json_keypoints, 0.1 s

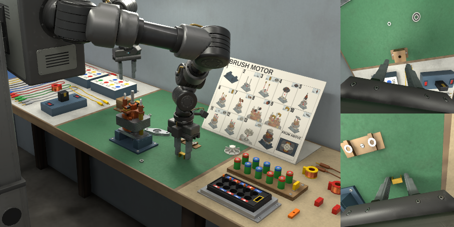R 453 -243 896, 0 0 -100, 14 -99 0, 38. L 540 239 1033, 1 0 -100, -97 24 -1, 45. Base. Camera -483 -1360 1678, 57 72 -40, 79 -61 1
{"right": {"points": [453.8, -242.9, 1016.5, 449.5, -214.5, 896.5, 457.4, -271.6, 896.5]}, "left": {"points": [539.3, 239.4, 1152.6, 508.5, 247.1, 1032.5, 571.3, 231.4, 1032.8]}, "base": [0.0, 0.0, 0.000]}

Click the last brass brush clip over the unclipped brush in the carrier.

{"right": {"points": [453.4, -242.2, 1016.6, 450.6, -223.7, 896.6, 455.7, -261.0, 896.6]}, "left": {"points": [538.9, 239.8, 1152.6, 508.1, 247.3, 1032.4, 571.0, 231.5, 1032.8]}, "base": [-0.1, 0.0, 0.000]}
